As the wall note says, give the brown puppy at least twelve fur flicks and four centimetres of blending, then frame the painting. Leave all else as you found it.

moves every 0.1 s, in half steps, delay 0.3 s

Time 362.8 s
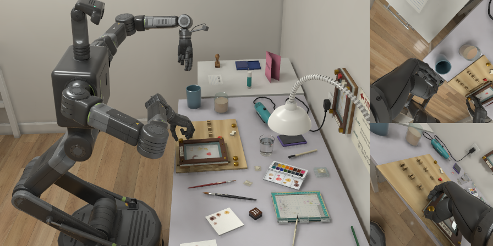C532 R481766651500600500593500536033t515523625i523571625m507571625r490540566l479539559e460711563 L489729753489547412494412454023t515473624i524434625m506434625r490460566l479461559e413685790

R494494473502454500500t500505500i500495500m500495500e475470446
R495504487502468500500t500505500i500495500m500495500
R498504499500484500500t500505500i500495500m500495500
R500502500t500504500i500495500m500495500
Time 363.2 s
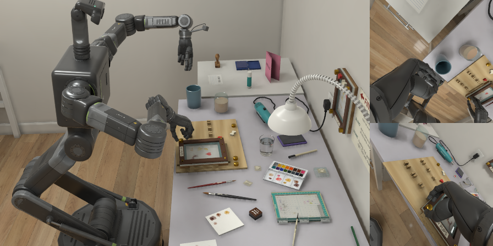C532 R480765649500600499587501550026t515526625i523567625m507567625r490540566l479539559e458707557 L489729754489547412494412454023t515473624i524434625m506434625r490460566l479461559e413685790

R500500498t500505500i500500499m500495500
R497500497t500501500i500499500m500499500
Rt500506498i500496499m500499499r500500499l500500499
Rt500510496i499493498m499496497r500500497l500500497
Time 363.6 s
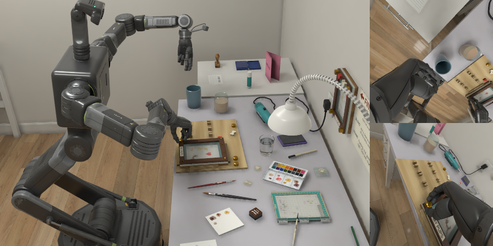C532 R480766647500600500578500563015t515531625i524562626m506561625r490540566l479539559e456705553 L489729754489547412494412454023t515473624i524434625m506434625r490460566l479461559e413685790

Rt500509497i499494498
Rr500500497l501500497
Rt501508498m500497499r500500497
Rr500500497l501501498
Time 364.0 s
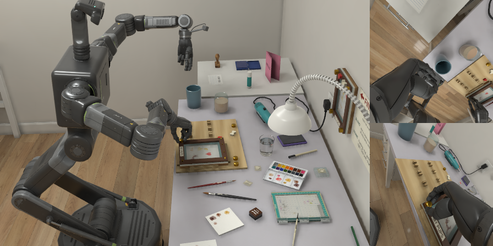C532 R480766647500600500578500563013t515533624i524562626m506561625r490540565l479539558e456705553 L489729753489547412494412454023t515473624i524434625m506434625r490460566l479461559e413685790

Rt501512497i499493498m500495499r500500497l500500498
Rt502520493i498489496m500491496l500500498
R500498498500504500500t503526490i497485495m500488495r500501498l500500498
R500500498500534500500t503526489r499501498
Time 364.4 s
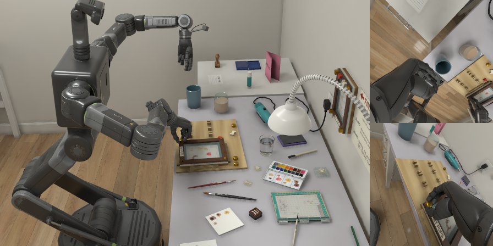C532 R480766647500600500578500562013t515533624i524561625m506560625r490540561l480539555e456705553 L489729753489547412494412454023t515473624i524434625m506434625r490460566l479461559e413685790

R498498499500560500500t504527488i497484494m499488494l500501499
R498498499500548500500r500501498l500501499
R500498498500520498500t505528488i497483494m499487494
R500498498r500501499l500501499
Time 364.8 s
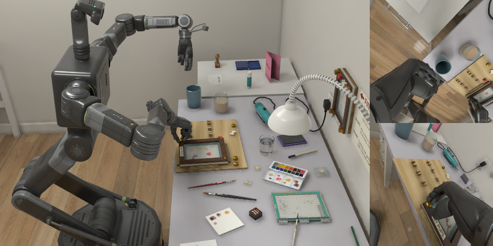C532 R480766647500600500584501555011t515534624i524561625m506559625r490541558l479540553e456707555 L489729753489547412494412454023t515473624i524434625m506434625r490460566l479461559e413685790

Rt505531486i497482493m500487494r499501499
R500498498500504500500
R500498498500520502500r500501499e508502519
R500498498500534500500t506531485i497481492
